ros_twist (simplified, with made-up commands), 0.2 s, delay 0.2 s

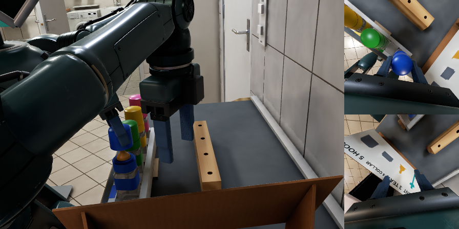R 390 -199 266, 0 0 -100, 47 88 0, 66. L 262 -28 206, 24 10 -97, 43 -91 1, 49. Base. Camera 397 -648 509, -2 92 -39, 100 -1 -8

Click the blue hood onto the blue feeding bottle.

right_twist: {linear: {x: 0.000, y: 0.000, z: 0.000}, angular: {x: 0.00, y: 0.00, z: 0.00}}
right_gripper: {position: 0.067}
left_twist: {linear: {x: -0.001, y: -0.001, z: -0.081}, angular: {x: 0.00, y: 0.00, z: 0.00}}
left_gripper: {position: 0.041}
cmd_vel: {linear: {x: 0.000, y: 0.000}, angular: {z: 0.00}}
